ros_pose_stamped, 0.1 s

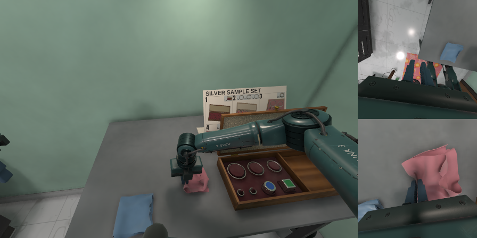R 429 -78 15, 1 1 -100, 1 -100 -1, 4. L 339 349 282, -1 0 -100, 1 -100 0, 16. Base. Head -8 37. Camera 115 -11 568, 79 -11 -60, -13 -99 0
right_pose: {position: {x: 0.4290, y: -0.0783, z: 0.0147}, orientation: {x: -1.000, y: -0.004, z: -0.003, w: 0.005}}
right_gripper: {position: 0.0045}
left_pose: {position: {x: 0.3390, y: 0.3494, z: 0.2818}, orientation: {x: -1.000, y: -0.004, z: 0.005, w: 0.000}}
left_gripper: {position: 0.0164}
base: {forward: 0.0000, left: 0.0000, turn_left: 0.000}
head: {pan: -0.133, tilt: 0.650}

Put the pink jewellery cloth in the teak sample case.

right_pose: {position: {x: 0.4288, y: -0.0806, z: 0.0275}, orientation: {x: -1.000, y: -0.003, z: -0.003, w: 0.003}}
right_gripper: {position: 0.0065}
left_pose: {position: {x: 0.3391, y: 0.3492, z: 0.2817}, orientation: {x: -1.000, y: -0.004, z: 0.005, w: 0.001}}
base: {forward: 0.0001, left: -0.0001, turn_left: 0.000}
